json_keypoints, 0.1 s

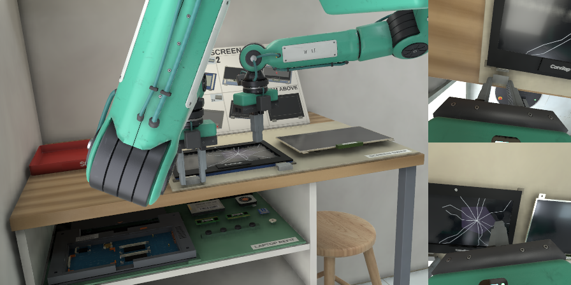R 563 7 48, 0 -1 -100, 13 -99 1, 0. L 430 237 22, 0 0 -100, -13 -99 -1, 33. Base. Camera -428 508 342, 90 -34 -26, -37 -93 -7
{"right": {"points": [563.4, 7.9, 168.4, 562.1, 17.1, 48.3, 564.8, -2.7, 48.5]}, "left": {"points": [429.9, 236.9, 141.8, 426.7, 211.0, 21.7, 433.8, 263.9, 22.0]}, "base": [0.0, 0.0, 0.000]}

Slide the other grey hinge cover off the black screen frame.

{"right": {"points": [563.6, 7.9, 168.2, 562.3, 17.1, 48.1, 565.0, -2.9, 48.2]}, "left": {"points": [429.9, 236.7, 140.9, 425.4, 202.3, 20.7, 434.8, 272.0, 21.0]}, "base": [0.1, 0.0, 0.000]}
